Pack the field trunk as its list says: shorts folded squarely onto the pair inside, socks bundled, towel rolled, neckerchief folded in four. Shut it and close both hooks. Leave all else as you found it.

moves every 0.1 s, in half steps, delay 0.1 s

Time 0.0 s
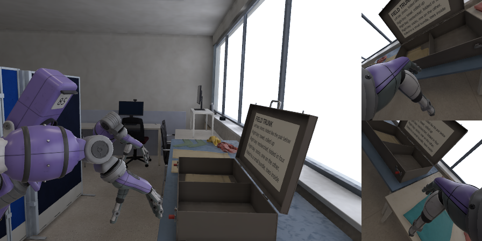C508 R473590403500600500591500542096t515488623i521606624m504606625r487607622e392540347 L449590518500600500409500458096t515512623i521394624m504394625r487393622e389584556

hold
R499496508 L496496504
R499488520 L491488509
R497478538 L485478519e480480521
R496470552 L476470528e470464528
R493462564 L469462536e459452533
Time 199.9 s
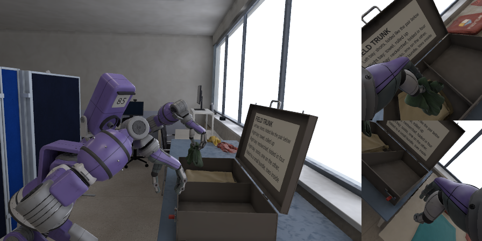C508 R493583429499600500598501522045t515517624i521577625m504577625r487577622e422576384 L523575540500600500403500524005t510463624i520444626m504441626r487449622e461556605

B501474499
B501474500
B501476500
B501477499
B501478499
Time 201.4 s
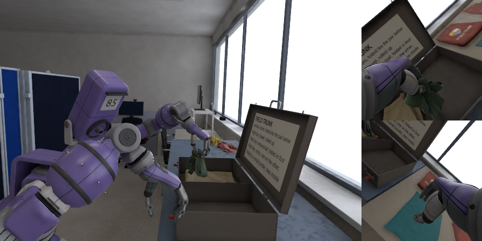C508 R492583395499600500598501522045t515517624i521577625m504577625r487577622e421576349 L524575506500600500403500524005t510463624i520444626m504441626r487449622e462556570

B500488500
B500489500
B501490500
B501491500
B500492500
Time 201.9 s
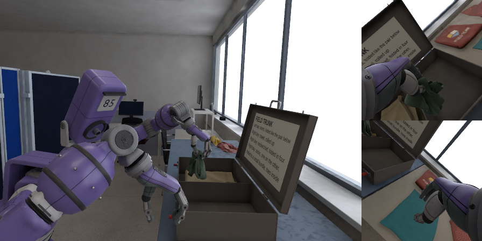C508 R492583388500600500598501522045t515517624i521577625m504577625r487577622e421576343 L524575500500600500403500525005t510463624i520444626m504441626r487449622e462556564

B500493500
B500494500
B500495499
B500496499
hold
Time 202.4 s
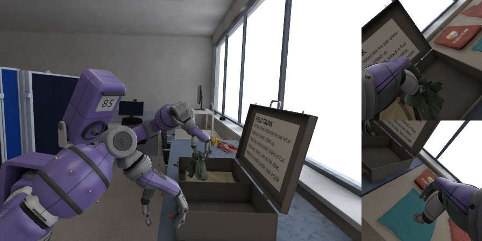C508 R492583385499600500598501521045t515517624i521577625m504577625r487577622e421576340 L524575496500600500403500525005t510463624i520444626m504441626r487449622e462556560

B500499501
hold
hold
hold
hold
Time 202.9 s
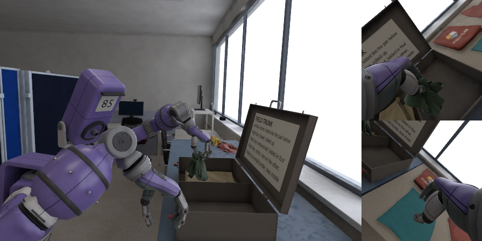C508 R492583384499600500598501522045t515517624i521577625m504577625r487577622e421576339 L524575495500600500403500525005t510463624i520444626m504441626r487449622e462556560

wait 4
L504504502500500498500
L510510505500498494500
L514516507501498492500
L518520507499498488500
L521524510499496486500
L525526512499496484500
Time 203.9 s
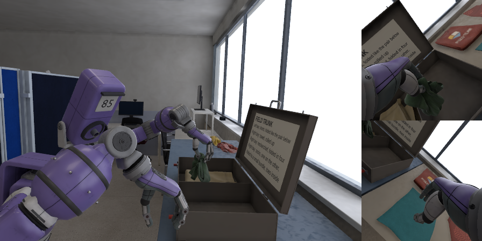C508 R492583384499600500598501522045t515517624i521577625m504577625r487577622e421576339 L527578497505600500403505524005t510463624i520444626m504441626r487449622e461559561

L525526512499496484500
L523528512501498484500
L525528512501496484500
L525528512499496486500i499523489
L525528512499496486500m501514493
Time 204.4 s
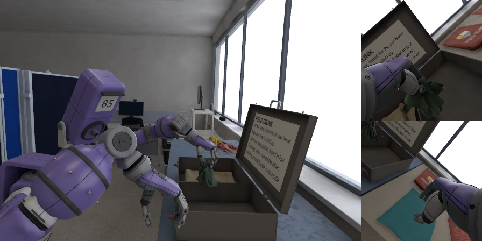C508 R492583384499600500598501522045t515517624i521577625m504577625r487577622e421576339 L534585500520598500404519520005t510462624i520444626m504441626r487449622e460564565

L525528512499496484500
L525528510499498484500
L525526510501498484500
L523526512501496484500i496522490
L523528512499496484500e496516506
